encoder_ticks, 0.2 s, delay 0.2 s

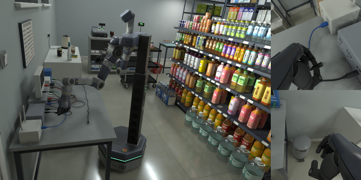R joints 18 17 15 114 30 -103 -12, 439 -268 159, 0 34 -94, 100 0 0, 10, tips 17 29 106, 18 65 108, 7 44 74, -10 40 66, -22 39 60. L joints 50 33 20 71 -27 -74 64, 297 702 46, 34 5 -94, 58 -80 16, 0, tips 19 -36 106, 19 -56 108, 6 -46 63, -10 -44 56, -22 -42 50. Torso joints 613. Base. Camera -449 1736 752, 19 -91 -37, -96 -25 10
2248,2242,2217,3340,2394,876,1916,10,17,29,106,18,65,108,7,44,74,-10,40,66,-22,39,60,2614,2424,2278,2858,1746,1203,2779,0,19,-36,106,19,-56,108,6,-46,63,-10,-44,56,-22,-42,50,613,0,0,2048

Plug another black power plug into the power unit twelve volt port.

2248,2242,2217,3341,2394,876,1916,10,17,29,106,17,65,108,6,44,74,-10,40,66,-22,39,60,2610,2425,2276,2837,1729,1219,2807,0,20,-49,99,22,-43,100,6,-46,62,-10,-44,55,-22,-42,50,613,0,0,2048
